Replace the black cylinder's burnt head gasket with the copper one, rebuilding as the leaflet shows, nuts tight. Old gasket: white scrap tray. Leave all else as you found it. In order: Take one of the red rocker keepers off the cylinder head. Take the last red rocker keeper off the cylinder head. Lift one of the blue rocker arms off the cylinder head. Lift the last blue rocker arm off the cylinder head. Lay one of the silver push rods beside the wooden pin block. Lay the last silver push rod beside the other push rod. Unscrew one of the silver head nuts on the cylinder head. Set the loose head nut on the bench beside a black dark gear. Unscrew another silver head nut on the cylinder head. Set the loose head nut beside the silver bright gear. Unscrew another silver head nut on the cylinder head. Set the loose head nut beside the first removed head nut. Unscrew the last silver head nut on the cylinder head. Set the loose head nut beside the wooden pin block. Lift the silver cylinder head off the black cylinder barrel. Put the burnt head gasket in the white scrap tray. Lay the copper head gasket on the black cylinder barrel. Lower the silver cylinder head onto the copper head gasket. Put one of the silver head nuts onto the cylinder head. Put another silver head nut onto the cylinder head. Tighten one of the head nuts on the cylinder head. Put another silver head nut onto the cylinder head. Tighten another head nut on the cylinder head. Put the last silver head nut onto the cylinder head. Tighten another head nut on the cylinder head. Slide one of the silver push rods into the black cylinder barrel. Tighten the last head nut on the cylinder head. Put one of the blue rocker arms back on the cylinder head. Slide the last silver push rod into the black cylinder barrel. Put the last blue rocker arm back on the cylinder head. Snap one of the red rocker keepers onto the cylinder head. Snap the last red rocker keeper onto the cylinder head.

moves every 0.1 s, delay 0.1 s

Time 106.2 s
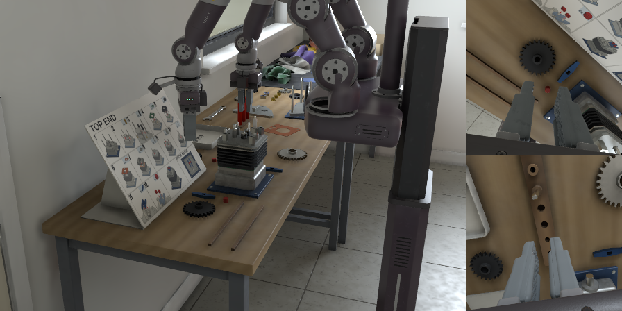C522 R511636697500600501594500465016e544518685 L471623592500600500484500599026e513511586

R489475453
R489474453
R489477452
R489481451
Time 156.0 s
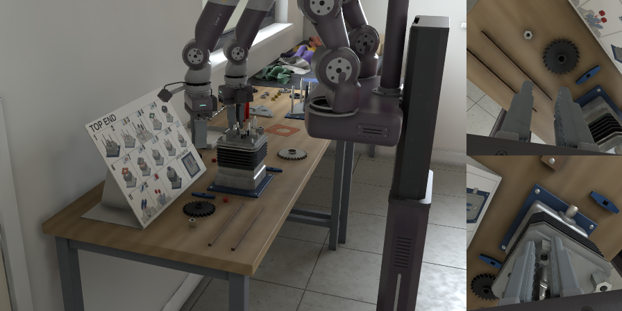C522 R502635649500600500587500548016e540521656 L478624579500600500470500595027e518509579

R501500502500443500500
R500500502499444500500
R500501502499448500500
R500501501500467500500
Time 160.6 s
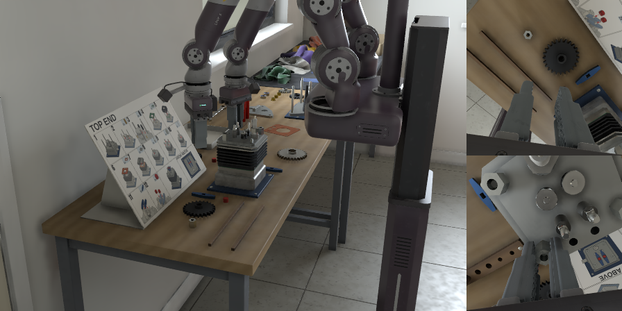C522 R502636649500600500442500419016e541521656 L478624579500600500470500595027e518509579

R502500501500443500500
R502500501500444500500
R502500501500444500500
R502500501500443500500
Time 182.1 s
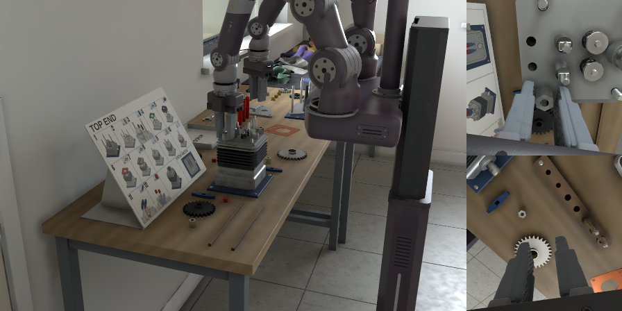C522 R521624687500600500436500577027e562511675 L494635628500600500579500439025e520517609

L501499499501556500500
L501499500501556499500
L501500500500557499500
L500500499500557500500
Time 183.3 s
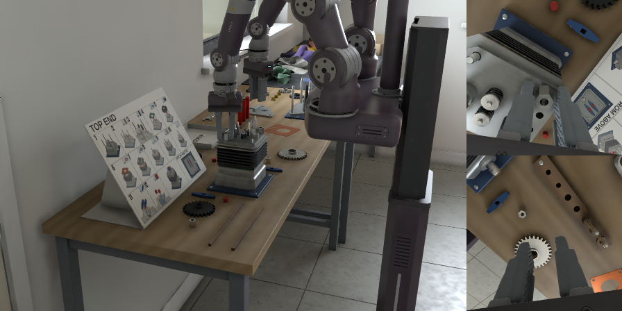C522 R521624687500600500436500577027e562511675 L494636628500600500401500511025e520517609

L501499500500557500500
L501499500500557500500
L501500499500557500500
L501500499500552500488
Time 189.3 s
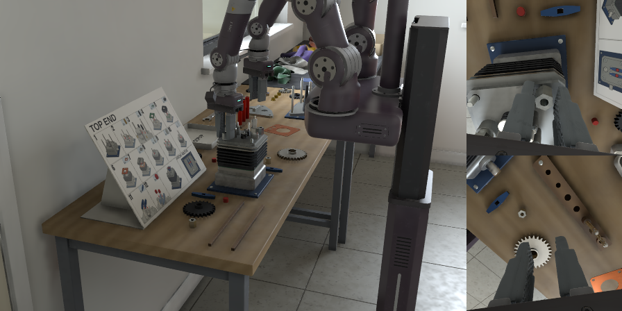C522 R521624687500600500436500577027e562511675 L494635628500600500427500569025e520517609

L501500500501552500488
L500500500501529500500
L500499500500501500500
L500499500500472501500
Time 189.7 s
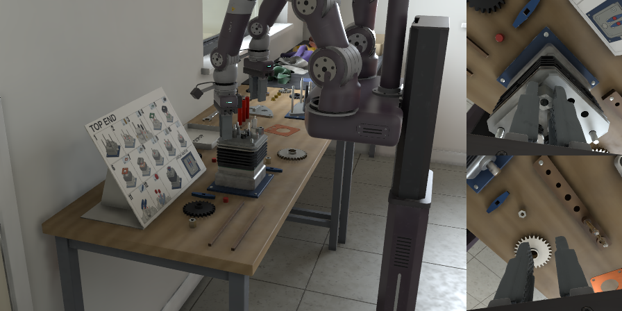C522 R521623687500600500436500577027e562511675 L494636628500600500475500597017e520517609

L500499500500452501500
L500499500500445500500
L500499500499444500500
L500499499499443500500
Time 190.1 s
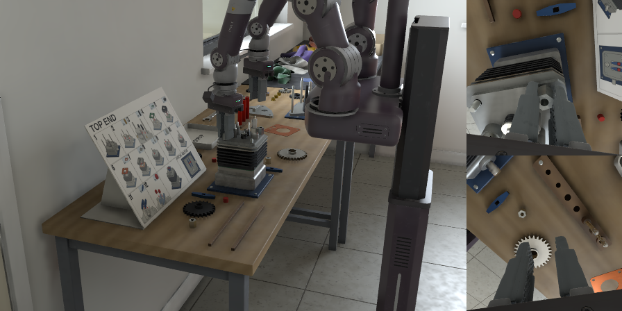C522 R521624687500600500436500577027e562511675 L494636628500600500419500558017e520517609

L500499499499443500500
L501499499499444500500
L501499499499444500500
L501500499499443500500
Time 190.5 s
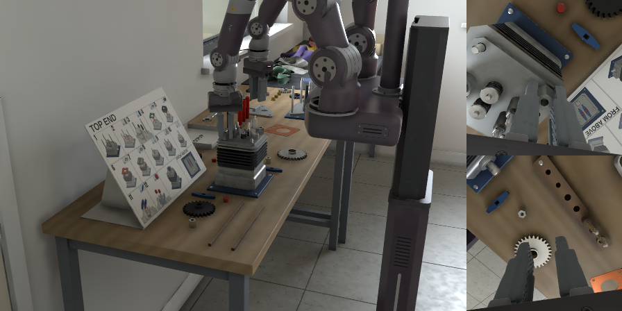C522 R521624687500600500436500577027e562511675 L494635628500600500403500477017e520517609

L501500499499443500500
L501500499499443500500
L501500499499443500500
L502500500499444500500
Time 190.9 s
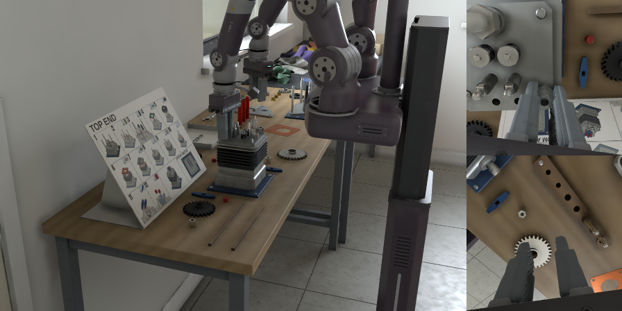C522 R521624687500600500436500577027e562511675 L494635628500600500455500411017e520517609

L502500500499444501500
L502500500499443501500
L502500500499443500500
L502500500499444500500
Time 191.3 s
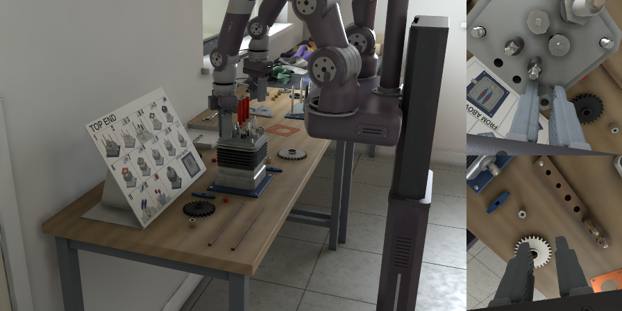C522 R521624687500600500436500577027e562511675 L494635628500600500538500408017e521517608

L502500500499444500500
L501500501499443500500
L501500501499443500500
L501500501499444500500
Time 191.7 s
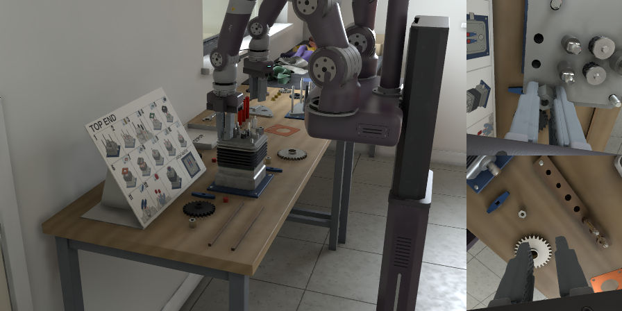C522 R521623687500600500436500577027e562511675 L494635628500600500595500469017e521517608

L501500501499444500500
L501500501499443500500
L501500501499447500500
L501500501500467500500
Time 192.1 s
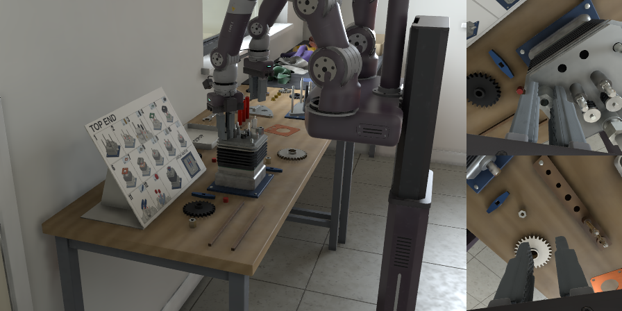C522 R521624687500600500436500577027e562511675 L494635628500600500586500551017e521517608

hold
hold
L500500501500500500500
hold
hold
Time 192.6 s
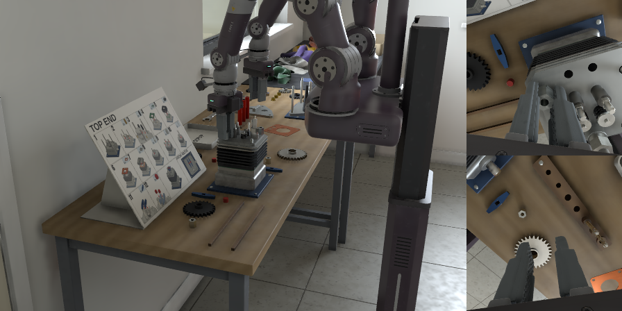C522 R521623687500600500436500577027e562511675 L494635628500600500574500567017e521517608

L500500501500505500510
L500500501500512500508
L501500500500530500500
L501500499500547500500
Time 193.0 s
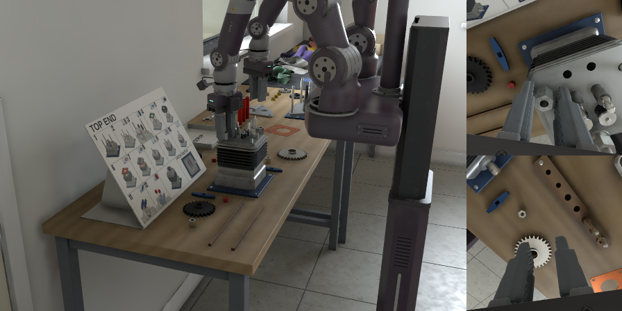C522 R521624687500600500436500577027e562511675 L494635628500600500579500561025e521517609

L502499499500555500500
L501499499501557500500
L501499500501557499500
L501499500500556499500
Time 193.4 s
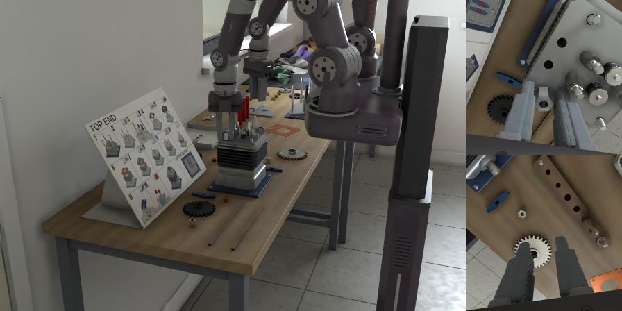C522 R521624687500600500436500577027e562511675 L494635628500600500599500487025e521517608

L501499500500556500500
L501500499501557500500
L501500499501557500500
L501499499500556500500
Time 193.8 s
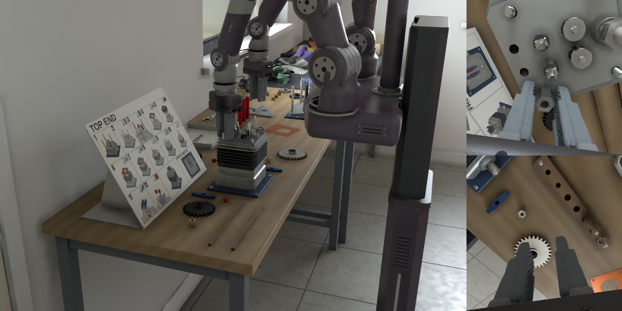C522 R521624687500600500436500577027e562511675 L494636628500600500555500416025e521517608

L501499500500556500500
L500499500500557500500
L500499499500557500500
L501499499500557499500
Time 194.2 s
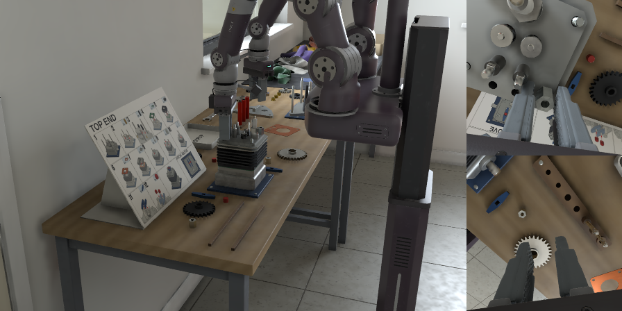C522 R521624687500600500436500577027e562511675 L494636628500600500473500404025e521517608

L501499500500556499500
L501500500501556500500
L501500499501557500500
L501499499500557500500
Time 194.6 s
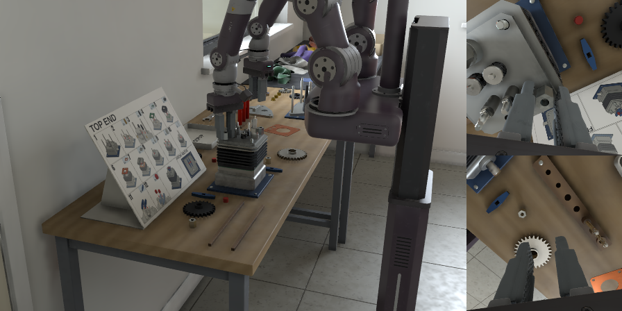C522 R521624687500600500436500577027e562511675 L494636628500600500409500458025e521517608

L501499500500556500500
L501499500500556500500
L501499499500557500500
L501499499501557500500
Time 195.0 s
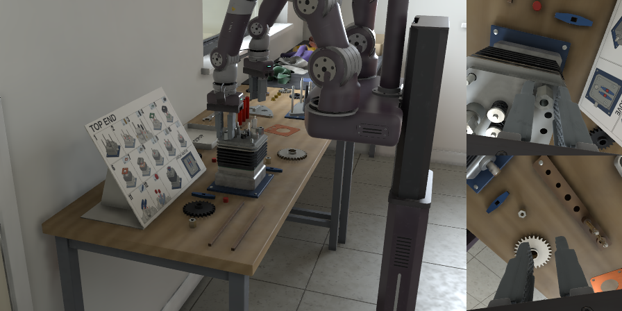C522 R521624687500600500436500577027e562511675 L494636628500600500409500541025e521517608

L501500499501557500500
L501500499500552500488
L501499500500529500500
L501499500500500500500
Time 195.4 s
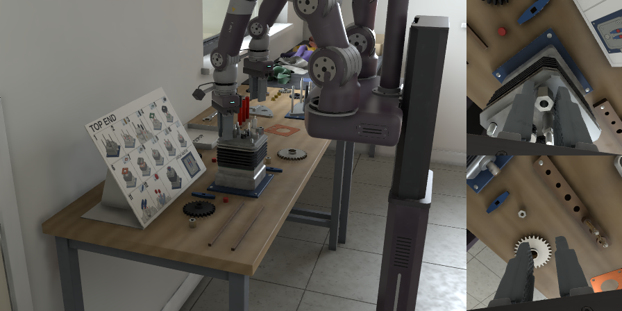C522 R521624687500600500436500577027e562511675 L494636628500600500470500595025e521517608

L501499500500472500500
L501499500500453500500
L501499500500445500500
L501499500499443500500
